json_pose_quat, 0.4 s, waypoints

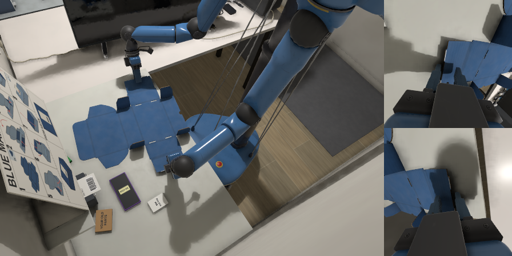R 487 -254 825, 0 44 -90, 0 -90 -44, 35. L 488 253 825, 0 -43 -90, 0 -90 43, 35. Base. Camera 685 654 1877, -28 -44 -85, -92 38 11
{"right": {"position": [0.487, -0.254, 0.825], "rotation": [0.224, -0.975, 0.002, 0.001], "gripper": 0.035}, "left": {"position": [0.488, 0.253, 0.825], "rotation": [0.222, 0.975, -0.002, -0.001], "gripper": 0.035}, "base": [0.000, 0.000, 0.000]}

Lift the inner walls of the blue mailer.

{"right": {"position": [0.487, -0.238, 0.847]}, "left": {"position": [0.488, 0.237, 0.846], "rotation": [0.226, 0.974, -0.002, 0.000]}}
